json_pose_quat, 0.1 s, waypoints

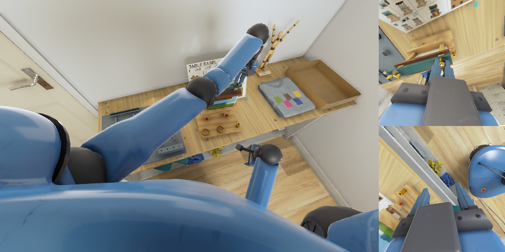R 360 -244 854, 25 -2 -97, -97 2 -25, 66. L 666 -114 1055, 0 1 -100, -6 -100 -1, 12. Base. Camera 94 14 1558, 47 10 -88, 21 -98 0
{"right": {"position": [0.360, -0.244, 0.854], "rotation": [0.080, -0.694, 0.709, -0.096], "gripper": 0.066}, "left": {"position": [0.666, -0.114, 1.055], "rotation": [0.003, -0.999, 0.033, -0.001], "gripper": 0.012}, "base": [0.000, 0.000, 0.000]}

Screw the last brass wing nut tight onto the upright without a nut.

{"right": {"position": [0.360, -0.245, 0.855], "rotation": [0.081, -0.694, 0.709, -0.094]}, "left": {"position": [0.667, -0.114, 1.054], "rotation": [-0.001, -1.000, 0.021, -0.001], "gripper": 0.026}}
